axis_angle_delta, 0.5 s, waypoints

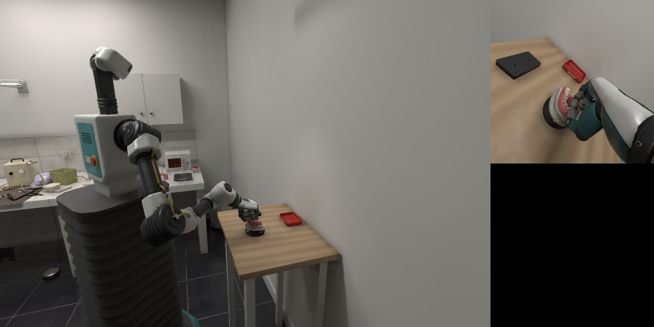R 350 -409 922, 16 -8 -98, 88 -44 18, 0, tips 17 37 106, 19 53 107, 6 45 65, -10 42 58, -22 41 53. Base. Camera -430 -959 1441, 78 58 -25, 59 -81 -2

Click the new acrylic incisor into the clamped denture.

position: -0.1 0.0 -0.3; thumb: 0.0 0.4 -0.2; index: 0.0 -0.3 -0.2; middle: 0.0 0.0 0.0; ring: 0.0 0.0 0.0; little: 0.0 0.0 0.1
base: 0.0 0.0 0.0
